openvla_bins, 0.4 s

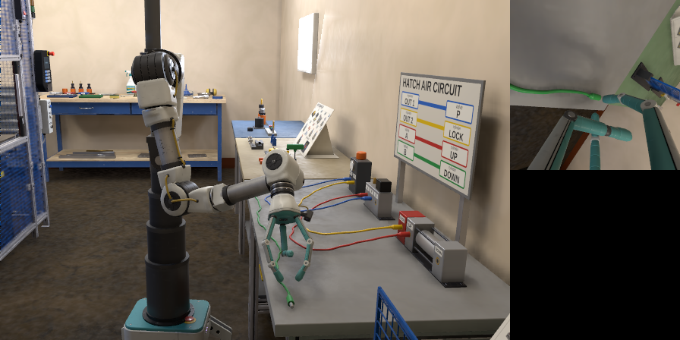R 78 248 1118, 4 88 -47, 7 -47 -88, 52, tips 0 53 154, 19 11 200, -19 11 200. Base. Camera 545, 1 -97 -23

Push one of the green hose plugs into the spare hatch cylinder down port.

128 128 128 127 128 129 76 128 128 128 128 128 128 128 128 128 128 128 128
